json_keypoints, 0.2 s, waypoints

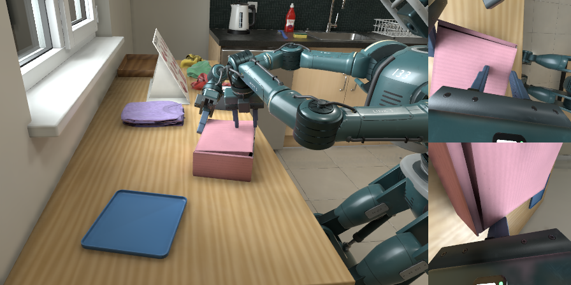R 628 -70 58, 19 70 -69, -16 71 68, 0. L 486 -46 101, -13 -33 -94, -99 3 12, 45. Base. Camera 521 907 488, 6 -90 -43, -100 -8 4
{"right": {"points": [605.6, -153.5, 141.1, 629.6, -76.8, 51.5, 626.4, -62.5, 65.1]}, "left": {"points": [500.8, -6.6, 213.7, 453.6, -44.6, 105.2, 517.9, -46.9, 97.4]}, "base": [0.0, 0.0, 0.000]}

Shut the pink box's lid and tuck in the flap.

{"right": {"points": [606.5, -153.6, 140.4, 630.2, -76.7, 50.7, 627.0, -62.3, 64.6]}, "left": {"points": [504.3, -7.4, 195.5, 453.3, -44.7, 88.2, 518.8, -46.9, 78.3]}}
